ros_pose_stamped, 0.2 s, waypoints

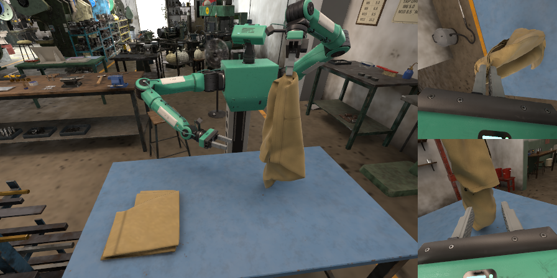R 575 -226 1028, 56 82 -4, 82 -57 0, 49. L 664 -33 1369, 48 -21 -85, -74 42 -52, 6. Base. Camera 1361 -388 1564, -84 8 -54, 11 99 -1
right_pose: {position: {x: 0.5750, y: -0.2259, z: 1.0278}, orientation: {x: -0.637, y: -0.336, z: -0.614, w: 0.323}}
right_gripper: {position: 0.0494}
left_pose: {position: {x: 0.6644, y: -0.0335, z: 1.3686}, orientation: {x: -0.490, y: 0.829, z: -0.220, w: 0.157}}
left_gripper: {position: 0.0062}
base: {forward: 0.0000, left: 0.0000, turn_left: 0.000}

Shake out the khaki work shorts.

right_pose: {position: {x: 0.5857, y: -0.2277, z: 1.0296}, orientation: {x: -0.625, y: -0.358, z: -0.602, w: 0.346}}
right_gripper: {position: 0.0479}
left_pose: {position: {x: 0.6636, y: -0.0321, z: 1.3717}, orientation: {x: -0.441, y: 0.856, z: -0.211, w: 0.171}}
left_gripper: {position: 0.0057}
base: {forward: -0.0001, left: -0.0001, turn_left: 0.000}
